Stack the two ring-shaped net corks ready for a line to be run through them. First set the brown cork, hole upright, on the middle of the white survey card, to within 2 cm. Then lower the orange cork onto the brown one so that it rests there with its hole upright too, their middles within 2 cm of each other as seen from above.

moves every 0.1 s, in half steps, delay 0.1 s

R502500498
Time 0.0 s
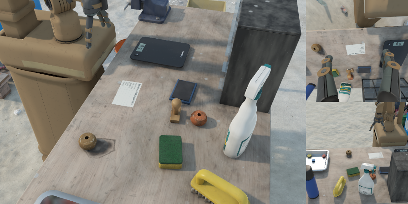C545 R459613443500600500529500596106t500437622i510562623m490562623e426553484

R500506498
R500518498e500518500
R502534498e500536500
R502546498e500544500
R500554498e500542498
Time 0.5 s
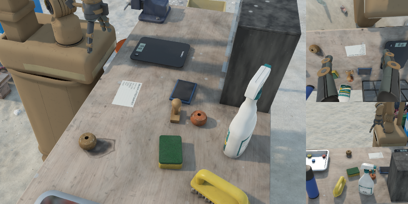C545 R459619443500600500529500596106t500437622i510562623m490562623e426557484

R500548498e500540500
R502538498e500540500
R502538498e500540500
R500534498e500540500
R500520498e500532500
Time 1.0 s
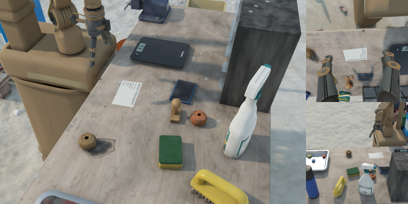C545 R459631443500600500529500596106t500437622i510562623m490562623e426568484

hold
hold
hold
hold
hold
R501502486498508500500t500505500i500495500m500495500
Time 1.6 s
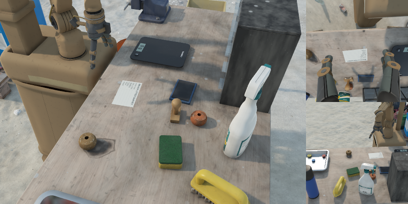C545 R459633443500600500529500596106t500437622i510562623m490562623e426572484

R498504470496516498500t500511500i500489500m500489500
R495506450494522498500t500512500i500489500m500489500
R496506434492526498500t500510499i500490499m500490499
R495508420490528495500t500508499i500490499m500490499
R493510411490530495500t500506500i500490500m500490500
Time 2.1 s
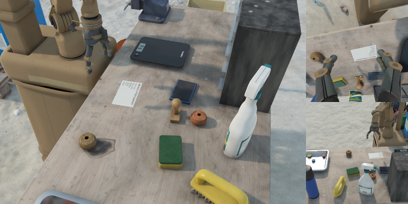C545 R458634433501600496544503590087t500449623i510551624m490551624e428574479

R491510409490532495500t500505500i500495500m500495500
R491510407488534493500t500505500i500496500m500496500
R491510407488534491500t500504501i500492500m500492500
R493510409488534491500t500497500i500498500m500498500
R493514409488534491500t500502500
